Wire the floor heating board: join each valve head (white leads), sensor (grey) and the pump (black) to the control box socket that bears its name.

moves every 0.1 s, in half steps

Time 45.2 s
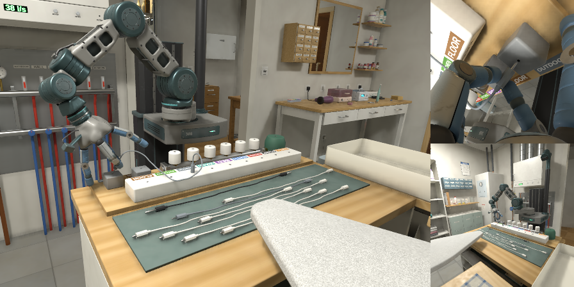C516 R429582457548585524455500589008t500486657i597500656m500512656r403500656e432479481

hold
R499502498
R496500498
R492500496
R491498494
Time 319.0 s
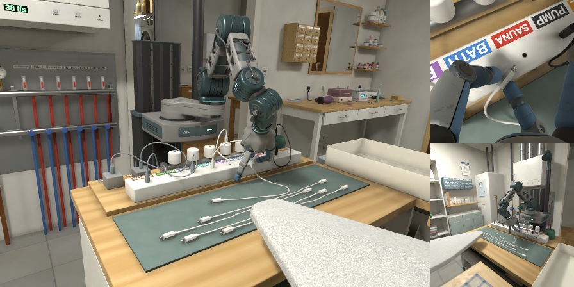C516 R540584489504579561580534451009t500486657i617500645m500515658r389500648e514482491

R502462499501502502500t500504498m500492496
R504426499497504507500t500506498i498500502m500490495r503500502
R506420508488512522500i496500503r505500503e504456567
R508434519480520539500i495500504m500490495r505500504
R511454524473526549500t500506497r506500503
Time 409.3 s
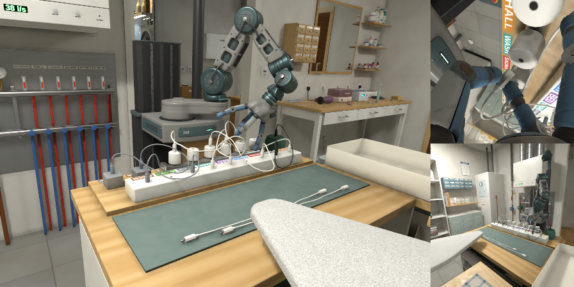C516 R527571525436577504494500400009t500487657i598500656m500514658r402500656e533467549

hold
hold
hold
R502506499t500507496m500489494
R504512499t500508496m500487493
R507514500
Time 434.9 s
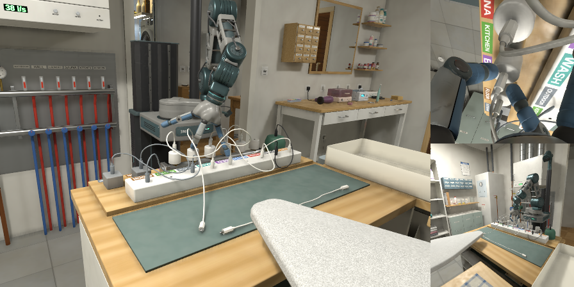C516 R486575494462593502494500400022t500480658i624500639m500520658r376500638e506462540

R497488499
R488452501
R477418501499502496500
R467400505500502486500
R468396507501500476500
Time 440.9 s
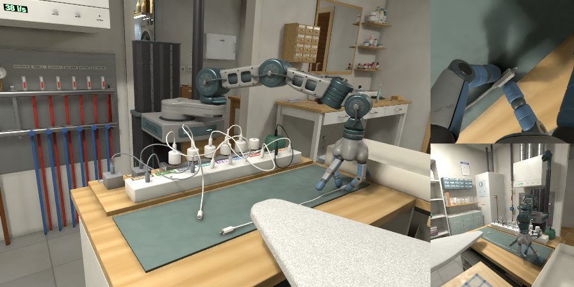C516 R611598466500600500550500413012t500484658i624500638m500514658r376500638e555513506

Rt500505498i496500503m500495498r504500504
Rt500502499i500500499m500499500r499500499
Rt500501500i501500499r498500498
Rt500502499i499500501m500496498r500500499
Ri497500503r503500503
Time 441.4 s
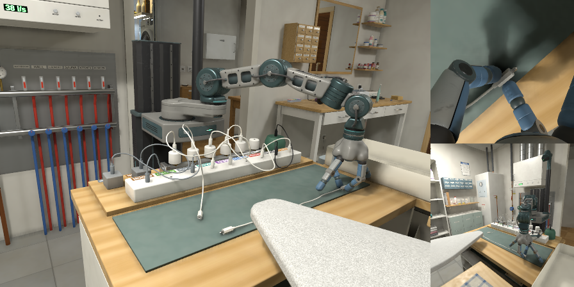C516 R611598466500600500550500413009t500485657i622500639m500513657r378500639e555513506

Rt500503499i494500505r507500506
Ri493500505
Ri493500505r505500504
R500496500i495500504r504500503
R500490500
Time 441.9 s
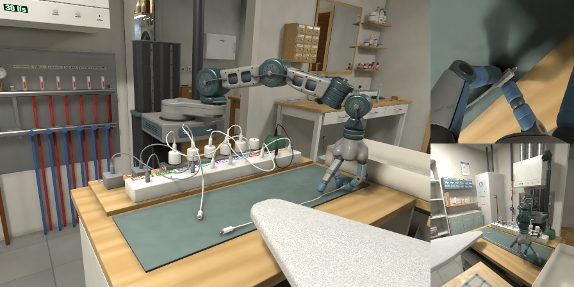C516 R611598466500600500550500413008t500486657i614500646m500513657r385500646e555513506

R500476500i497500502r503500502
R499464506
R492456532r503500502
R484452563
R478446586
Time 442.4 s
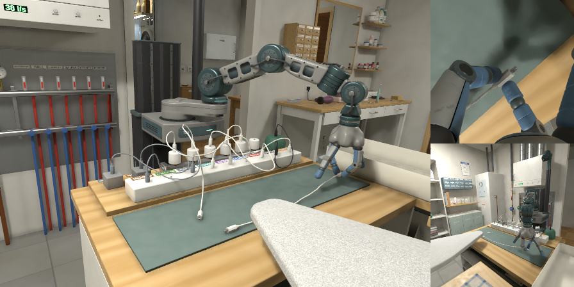C516 R609588475500600500550500413008t500486657i611500648m500513657r388500648e553501512

R476444590
R476442590
R474442591
R474442591502498503500e470442570
R474442591505496504500e470452568
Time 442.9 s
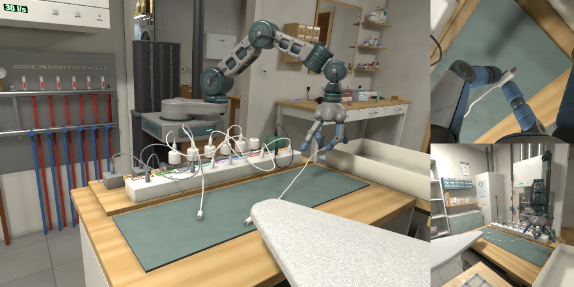C516 R602573499500600500551500414008t500486657i611500648m500513657r389500648e546481531

R475440589506492506500
R472438581506490506500
R458438542508486509500
R441440501511482512500
R423452467511480512500
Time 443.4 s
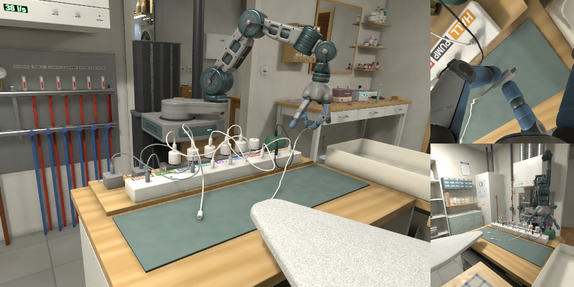C516 R591557511494600506561508421008t500486657i611500648m500513657r389500648e536470541

R411466453511482512500
R405480448512484511500
R404488446511484509500
R401496445508484509500
R401500448507484510500
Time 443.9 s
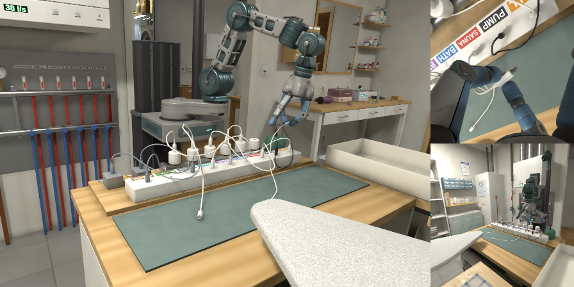C516 R566553498485598512571519432008t500486657i611500648m500513657r389500648e525465535

R403502447509484511500
R405506450509484511500
R406524471511480512500
R415546494512478514500
R441572505508482512500
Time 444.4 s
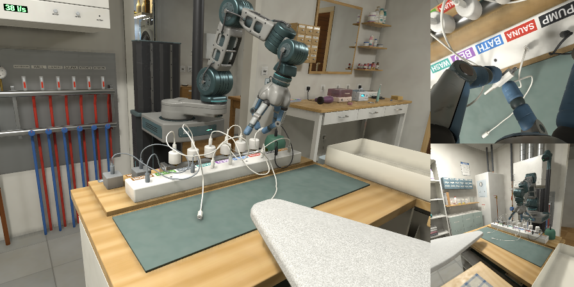C516 R542560491474595518579532448008t500486657i611500648m500513657r389500648e518463528

R468592507504490507500e528518477
R489592502
R502580496
R508560487
R511542483
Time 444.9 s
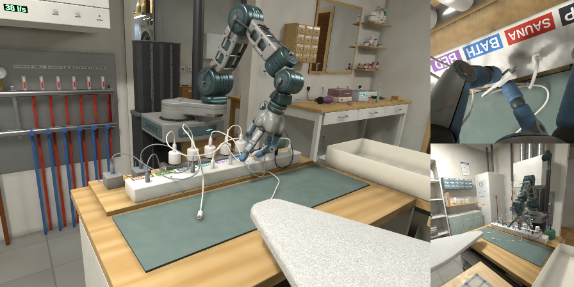C516 R540581490471594519579535450008t500486657i611500648m500513657r389500648e526469519

R508530490
R505526497
R500520500
R498512501
R496508501507502496500
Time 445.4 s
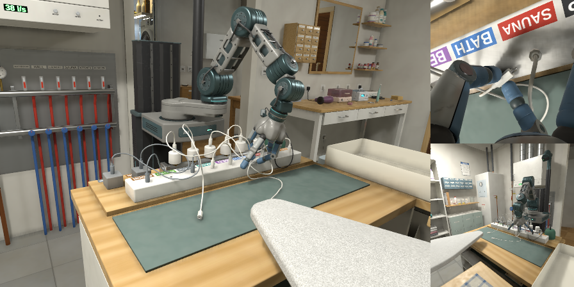C516 R541586489472594519580534450008t500486658i611500648m500512656r389500648e529472516

R494510499515506490500
R493512497526510485500
R494510494533514481500
R494510494538516477500
R492510496540518473500
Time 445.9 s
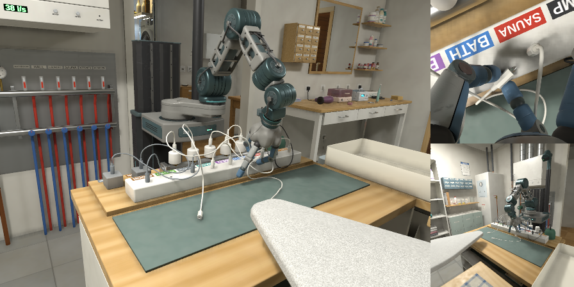C516 R540586489489589545580535451009t500485658i611500648m500512656r389500648e522476503

R493510497538518475500
R494510499533514478500
R497508499519508485500
R498506501507504493500
R501496502
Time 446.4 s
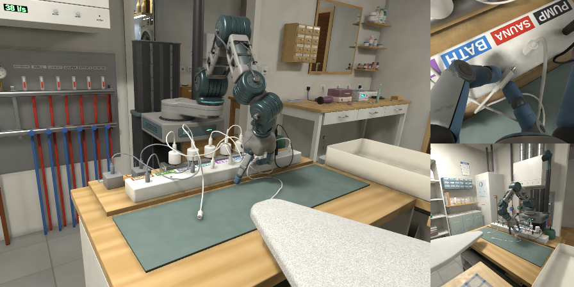C516 R540587488504579561580535451009t500485657i611500648m500513657r389500648e514483488

R504486499
R502486499
R499492498
hold
hold
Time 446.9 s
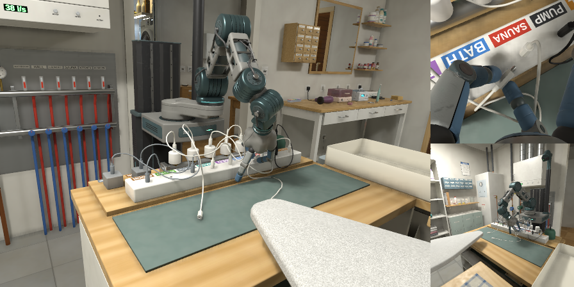C516 R540584488504579561580534451010t500485658i611500648m500514657r389500648e513482489

hold
R500464500498502501500t500505497i498500501m500491496r502500501
R498428501497504507500t500506497i496500503r505500503
R492412503489510519500i495500503m500490495r507500504
R489420505483516533500i494500503r507500504
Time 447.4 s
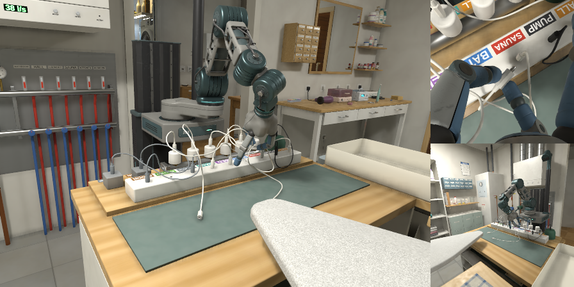C516 R539571488500583556574538444009t500486657i607500650m500513657r394500651e512475496

R488438508477522544500i493500504r507500504
R488456508473526549500r507500504
R487468509467528548500
R487476509466528547500i495500503
R486480507463528546500
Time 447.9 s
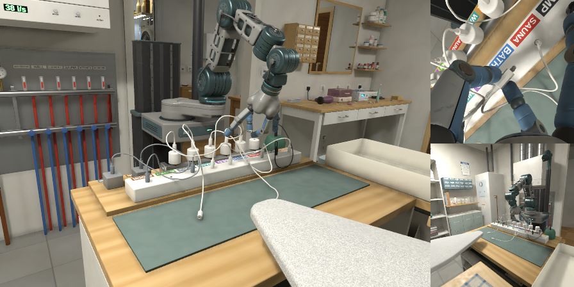C516 R535561489476590536538543418009t500486657i599500655m500513657r402500656e516466516

R487486506460528545500
R488492508457528543500
R487500509456528541500
R486514507454526540500
R486532507454524535500
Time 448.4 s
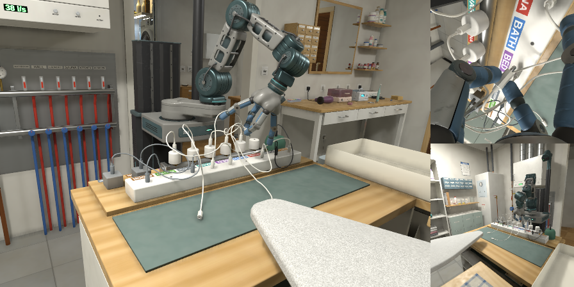C516 R531561490450586512502515401009t500486657i597500656m500513657r402500656e524466524

R490560507464518526500
R493582504476512518500
R496584501
R500566500
R498536501
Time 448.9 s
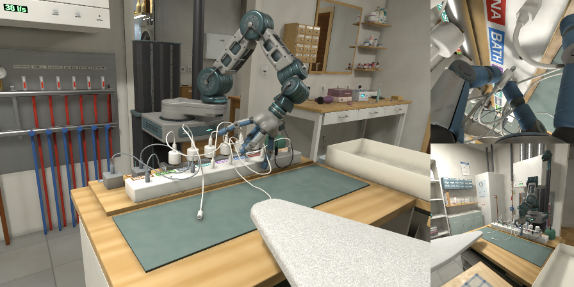C516 R529579491441581504494501400009t500486657i597500656m500513657r402500656e537474523

R500512500499500498500
hold
hold
hold
hold
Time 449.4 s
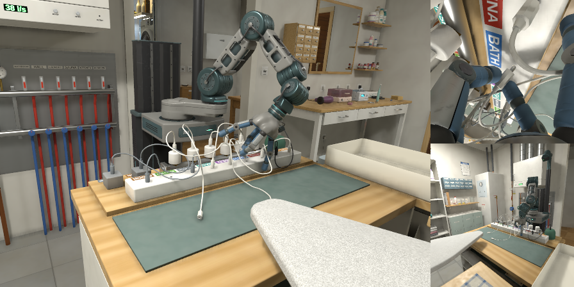C516 R529580491441581504494500400009t500486657i597500656m500513657r402500656e537474522

R502506499t500508496m500489494r501500500
R504510499
R504512499m500488494
R504512499
R504508499
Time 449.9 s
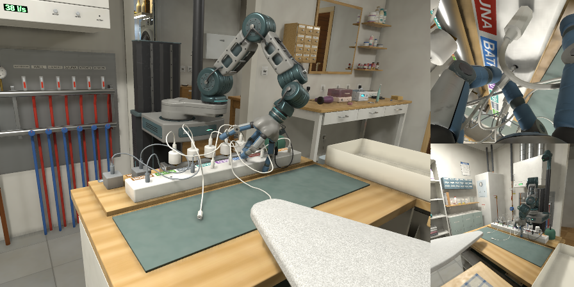C516 R530582491441581504494500400008t500486657i597500656m500513657r403500656e539476521

hold
R504500499499498498500
R506498498499498496500
R507498500499500496500
R507500500499500496500
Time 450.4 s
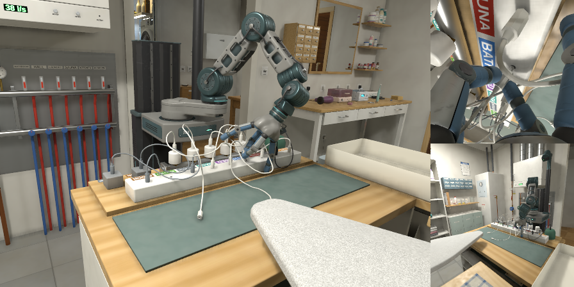C516 R531582491443582503494500400008t500486657i597500656m500513657r403500656e538475522

R509500499498500494500
R506500498500500493500
R504500499501500494500
R506500498
R504500499501500497500
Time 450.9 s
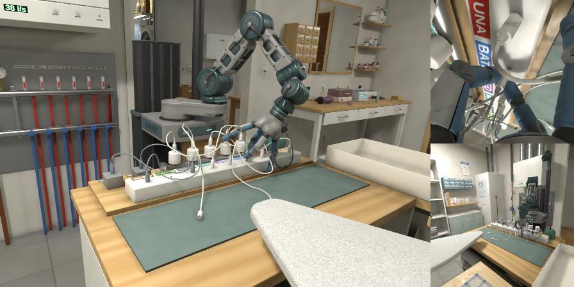C516 R533582490446584503494500400008t500486657i597500656m500513657r403500656e537474522

hold
hold
hold
hold
R503500501t500514493i503500498m500479488r496500498
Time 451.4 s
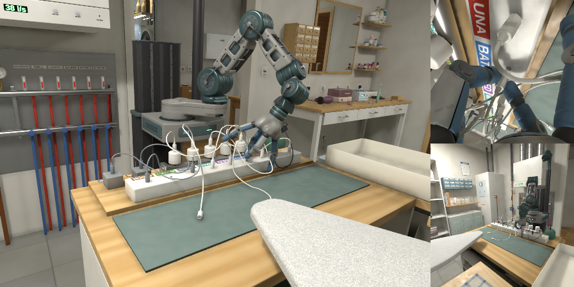C516 R533582490447585503494500400008t500486657i597500656m500513657r403500656e537474522

Rt500521487i504500498m500468478
R501504502t500524485i502500499m500465474r498500499
R500508500i499500500r501500501
R500510500t500523485i498500501
R500512500i498500501r502500501
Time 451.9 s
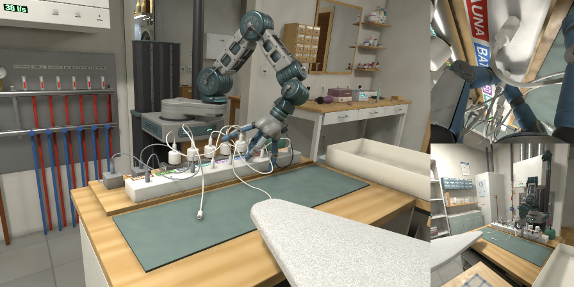C516 R533583490447585503494500400006t500487656i599500655m500512657r401500655e537474522

R500514500
R500516500
hold
hold
R500502500
R502500499
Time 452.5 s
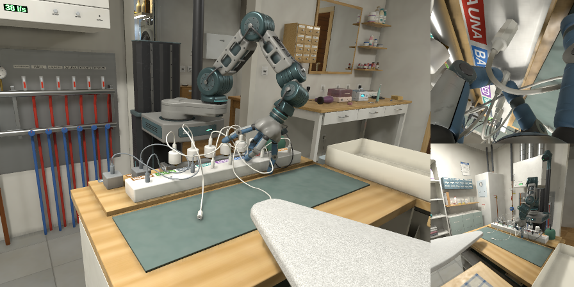C516 R533584490447585503494500400006t500488656i598500656m500512657r402500656e538475522

R503498501
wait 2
Rt500520487i502500499m500468477r498500499
Rt500510494i512500493m500482489r488500493
Rt500498500i519500489m500500498r485500491
Rt500493501i517500489m500507500r480500487
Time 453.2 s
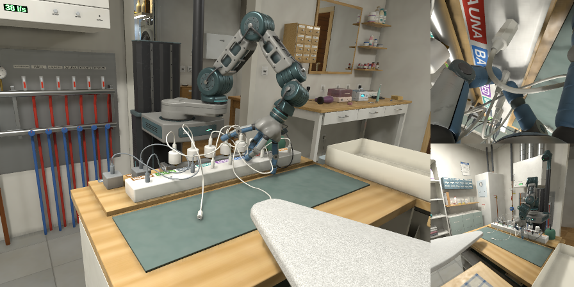C516 R533584490447585503494500400010t500485656i612500648m500514657r391500649e538475522

Rt500493501i514500490m500507500r483500488
R500500500i509500492m500507501r488500491
Rt500499501m500503501
Rm500500501
R500484500500500493500t500501500i502500498m500499500
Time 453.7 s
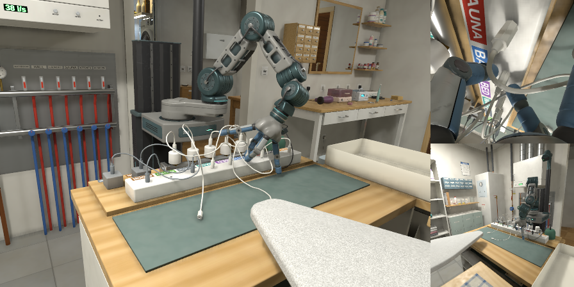C516 R534584490448585503494500400022t500480658i623500639m500520658r376500638e538475522

R502454499498500479500
R504434499497500466500e417442548
R507434500497502456500e402444558
R514440500498500451500
R525446498498500451500
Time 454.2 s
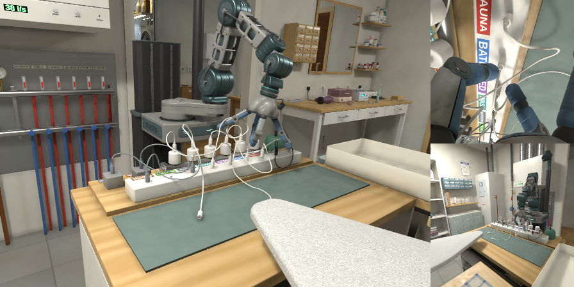C516 R537569490481598500495499400021t500481658i624500638m500520657r376500638e517462534

R538450496498500451500
R559454495500500452500
R576458495500502460500
R592466494500502471500
R602474495501500483500
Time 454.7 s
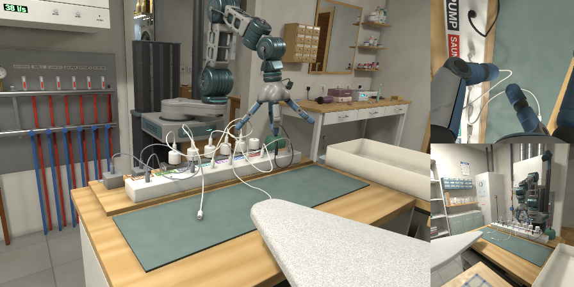C516 R557558489515599499494500400021t500481658i624500638m500520657r376500638e507460541

R601484493
R578492494499500496500
R539496498
hold
hold
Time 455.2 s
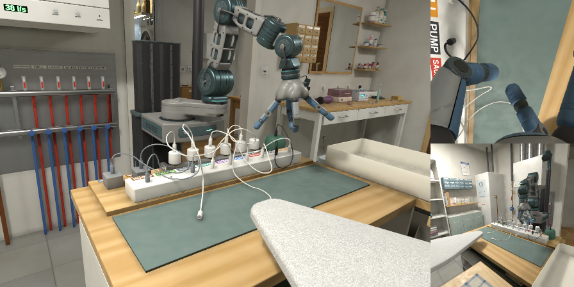C516 R570556488517598499494500400021t500481658i624500638m500520657r376500638e513461536

hold
hold
hold
hold
hold
R486502471507528503500
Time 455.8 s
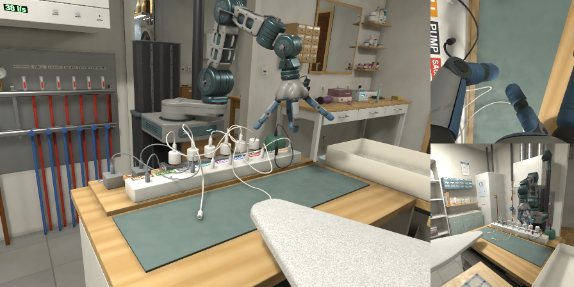C516 R570556488518598499494500400021t500481658i624500638m500520657r376500638e513461536

R470504441511556505500
R462506424512572504500
R459506424511574505500
R460506426511574505500
R461506423509576506500
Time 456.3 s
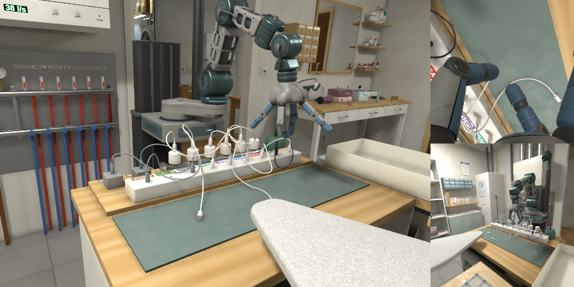C516 R560557471512599500438508422021t500481658i624500638m500520657r376500638e514464525

R460508421508576504500
R462508424506574506500
R461510423506574506500
R462512424506576506500
R461516423504576507500
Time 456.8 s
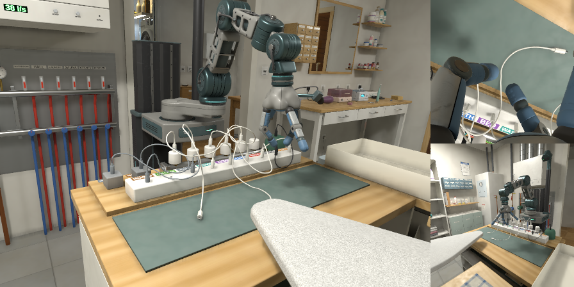C516 R550559450507600500402507481021t500481658i624500638m500520657r376500638e515469510

R461520423503574505500
R463526426503574505500
R463534426502572506500
R465552432499566506500
R470572441498560504500
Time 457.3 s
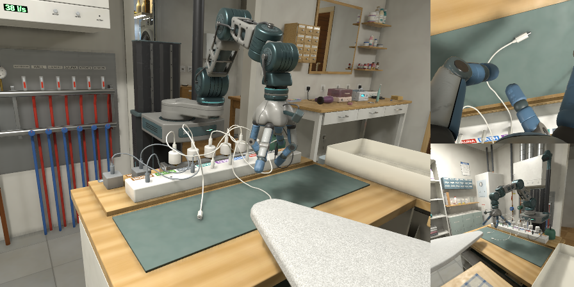C516 R540568430502600501411501546021t500481658i624500638m500520657r376500638e514478493

R480590458499542503500
R489600476499522503500
R496592491498508501500
R499572498497502499500
R498540501
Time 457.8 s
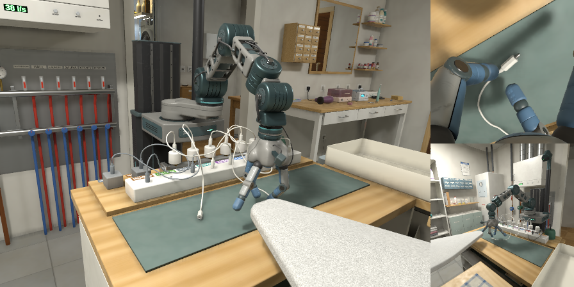C516 R536591424500600501424499565021t500481658i624500638m500520657r376500638e516490483

R501514502
hold
R501500502
hold
R494506499
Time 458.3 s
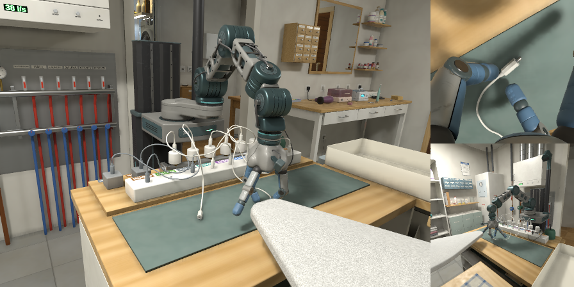C516 R536593424500600500423500564021t500481658i624500638m500520657r376500638e516490483

R487518494
R486528493
R491528494
R499520498
hold
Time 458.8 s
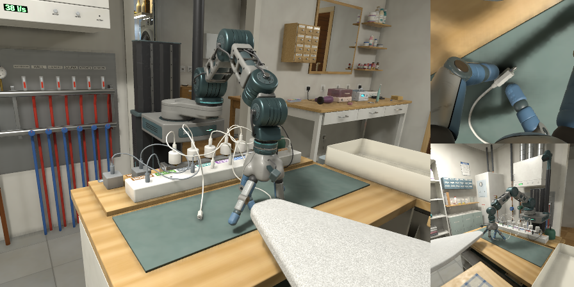C516 R534598423500600500423500564020t500481657i624500638m500520657r376500638e515493480

hold
Rt500505500m500495500
hold
hold
Rt500503499i499500500m500497499
Rt500504498i497500503m500496498r503500502
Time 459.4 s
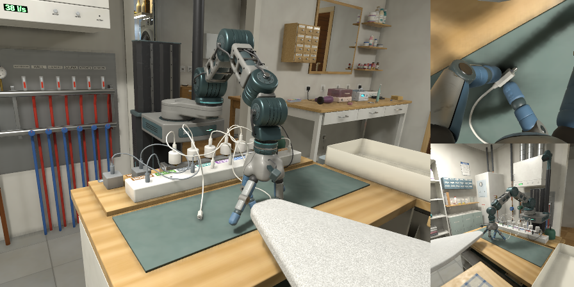C516 R534598423500600500423500564011t500485658i624500638m500515657r376500638e515493480

Ri494500505m500496498r504500504
Ri493500506r506500505
Ri494500505r507500505
Ri494500504r505500504
Ri496500503r506500504
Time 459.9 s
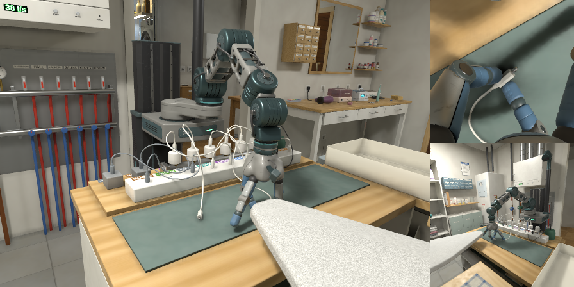C516 R534599423500600500423500564009t500487657i616500645m500514657r384500645e515493480

R500498500i496500503
R500494500
R500482500
R500470500
R497450502
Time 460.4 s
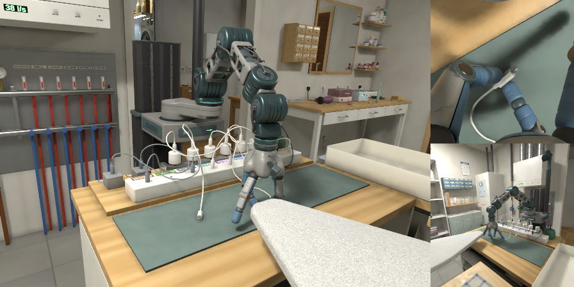C516 R534595423500600500423500564009t500487657i612500648m500514657r388500648e515492481

R491428501503502501500e491470523
R473418506506508501500e483466525
R446424512508518502500
R421438519512524504500
R406452521515528504500
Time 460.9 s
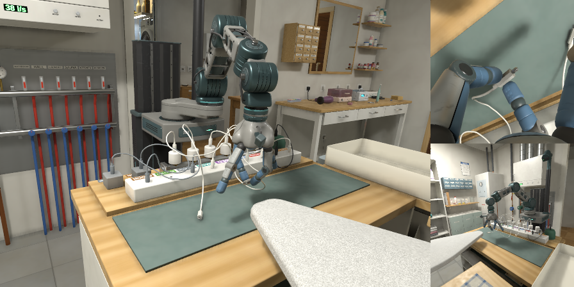C516 R524577426499600505431496572009t500487657i612500648m500514657r388500648e509482487

R402462522516530506500
R399468521516530506500
R397474522516530509500
R396478524516532509500
R397482525516532509500
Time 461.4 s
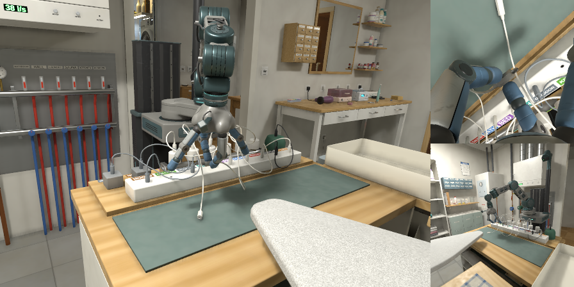C516 R497568433497598518454482587009t500487657i612500648m500514657r388500648e497477487

R396486524517530511500
R397498522515530512500
R400516523515530512500
R417538519512524511500
R446562512508514509500
